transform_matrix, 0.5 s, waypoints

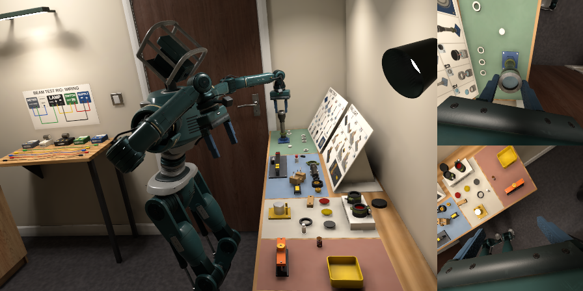R 355 -308 362, 28 -4 -96, -14 -99 0, 110. L 323 703 194, 0 0 -100, -100 -1 0, 46. Base. Camera 736 -1219 723, -38 86 -34, 92 35 -14
right matrix: 0.950 -0.138 0.279 0.355 -0.132 -0.990 -0.042 -0.308 0.282 0.003 -0.959 0.362; gripper: 0.110
left matrix: 0.011 -1.000 -0.001 0.323 -1.000 -0.011 0.004 0.703 -0.004 0.001 -1.000 0.194; gripper: 0.046
base: 0.000 0.000 0.000

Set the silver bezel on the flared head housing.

left matrix: -0.859 -0.513 -0.008 0.323 -0.513 0.859 -0.001 0.703 0.007 0.004 -1.000 0.194; gripper: 0.040
